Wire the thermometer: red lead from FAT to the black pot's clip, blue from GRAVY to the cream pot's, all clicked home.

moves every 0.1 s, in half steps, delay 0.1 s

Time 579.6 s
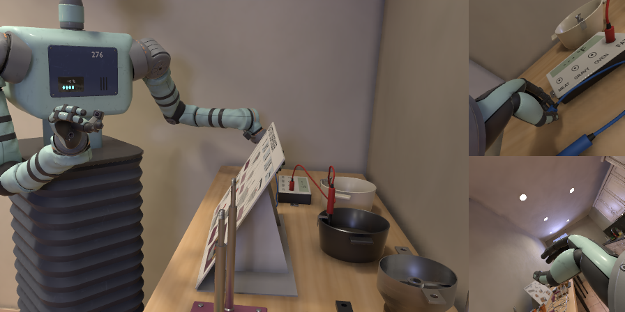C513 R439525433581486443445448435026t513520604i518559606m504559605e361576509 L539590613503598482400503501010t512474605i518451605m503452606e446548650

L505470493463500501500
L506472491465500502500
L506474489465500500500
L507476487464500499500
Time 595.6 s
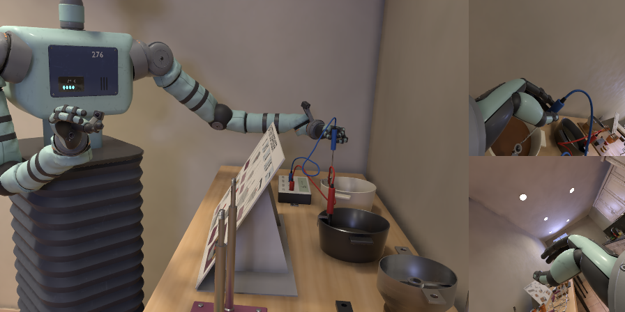C513 R439525433581487443445448435026t513520604i518559606m504559605e361575509 L577552561482510402402497518009t512474605i519453605m503452605e489548619

L496496501
L496496499500500502500
hold
hold
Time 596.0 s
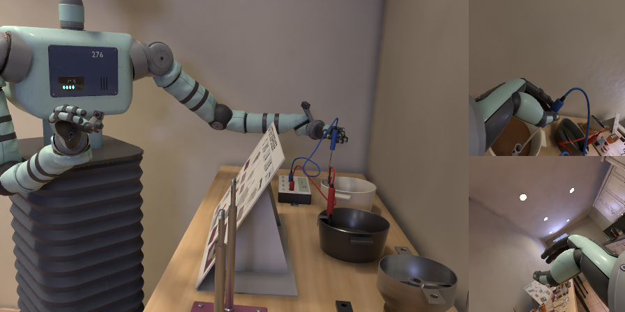C513 R439525433581486443445448435026t513520604i518559606m504559605e361575509 L577552561482510402402496517009t513474605i518453606m504452605e489548619

Lt502478492i499514494m500505498
L496496501501500496500
L495500503500500488500
L493504503501500486500
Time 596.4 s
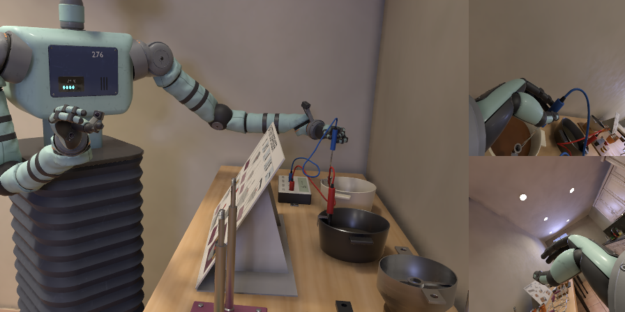C513 R439525433581486443445448435026t513520604i518559606m504559605e361575509 L577552561482510402402499517009t513474605i519453606m503452605e489548619

L494504499500500490500
L496506499
L498510500
L496516499
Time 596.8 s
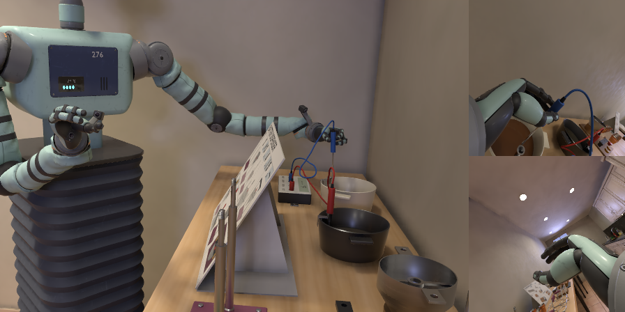C513 R439525433581486443445448435026t513520604i518559606m504559605e361575509 L576554561483511402402505517009t512474605i520453606m503452605e488550617

L496524499
L496532499
L498534500
L500524500t499478492i497514494m501507497
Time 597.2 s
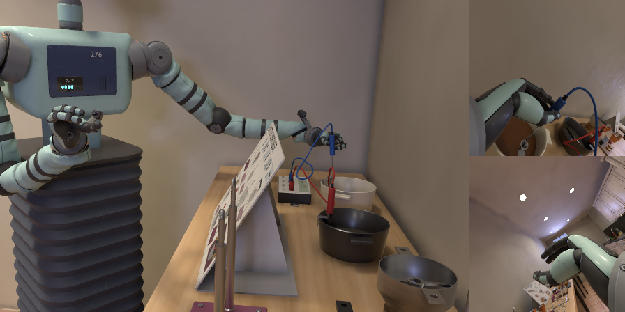C513 R439525433581486443445448435026t513520604i518559606m504559605e361575509 L576560561483511402402505518009t516474605i520453606m503451606e488551614

L498516500
L494510499
hold
hold
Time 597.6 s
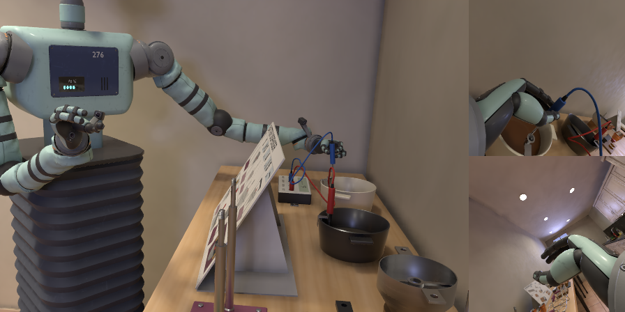C513 R439525433581486443445448435026t513520604i518559606m504559605e361575509 L576564561483511402402504518009t515474605i518453606m504451606e488552613

Lt499478492
hold
hold
hold
